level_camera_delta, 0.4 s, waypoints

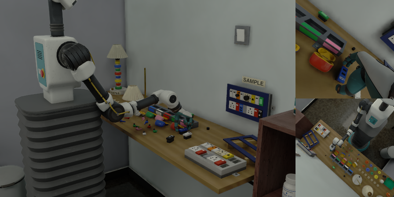R 190 650 1702, 0 100 0, 87 0 49, 61, tips 15 8 124, 23 85 125, 7 85 125, -10 40 66, -21 39 60. Base. Camera 682, 0 27 96, 100 1 0

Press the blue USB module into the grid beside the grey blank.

R500503500500500499494t500506500i500495500m500495500r500500499l500500500 B500500500
